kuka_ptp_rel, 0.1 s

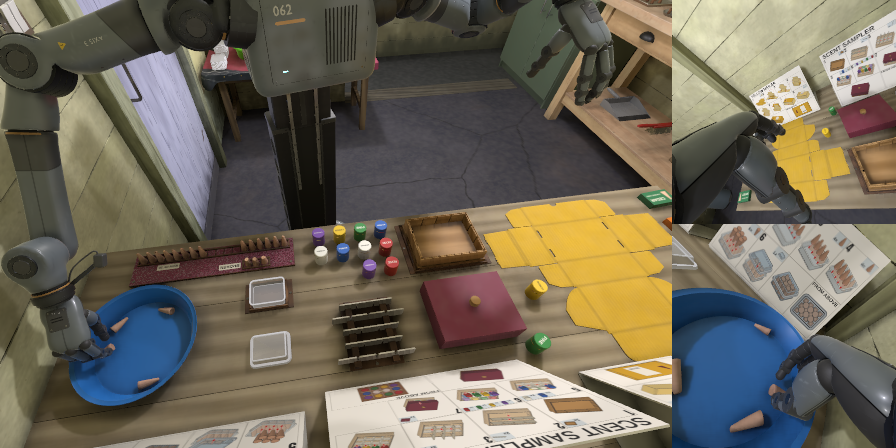R joints -6 85 -48 74 -1 13 87, 412 -603 859, -1 1 -100, 100 -1 -1, 8, tips 16 29 123, 25 64 125, 6 43 74, -13 40 67. L joints -25 60 57 126 -107 92 -167, 371 420 1226, 1 0 -100, -98 -17 -1, 96, tips 17 13 122, 29 -106 123, 6 -107 125, -18 -107 121. Torso joints 789. Base. Camera 796 -207 1551, -59 21 -78, 35 94 -1

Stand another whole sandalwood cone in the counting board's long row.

R: PTP_REL {A1 0.77, A2 -0.94, A3 -0.66, A4 -1.33, A5 -0.27, A6 0.68, A7 -0.50}
R: GRIP(8.3)
